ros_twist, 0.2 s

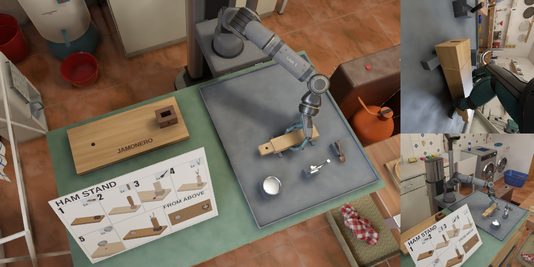R 619 -3 35, 2 -64 -77, 100 2 1, 43, tips 13 9 105, 18 65 106, 4 66 105. Base. Camera 895 -456 1087, -36 14 -92, 34 94 1

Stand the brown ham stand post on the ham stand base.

twist: {linear: {x: 0.000, y: 0.000, z: 0.000}, angular: {x: 0.00, y: 0.00, z: 0.00}}
gripper: {position: 0.025}
thumb: {thumb_x: 0.010, thumb_y: 0.093, thumb_z: -0.032}
index: {index_x: -0.005, index_y: -0.062, index_z: -0.020}
middle: {middle_x: 0.000, middle_y: -0.033, middle_z: -0.011}
cmd_vel: {linear: {x: 0.000, y: 0.000}, angular: {z: 0.00}}
